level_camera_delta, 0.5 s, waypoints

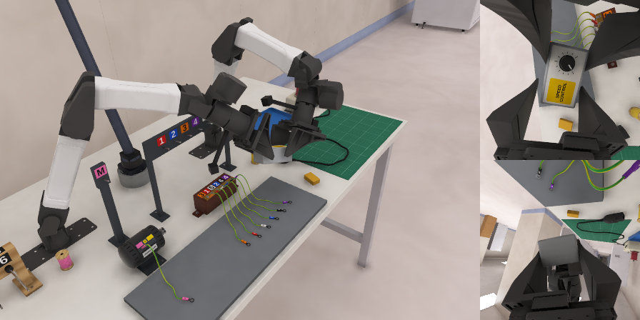R 40 561 846, 78 60 17, -46 37 81, 56. L 80 564 866, -29 78 -56, -47 40 79, 75. Camera 1514, -3 56 83, 100 5 0

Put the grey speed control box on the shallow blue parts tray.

R500500500500500500490 L496508495500500500500
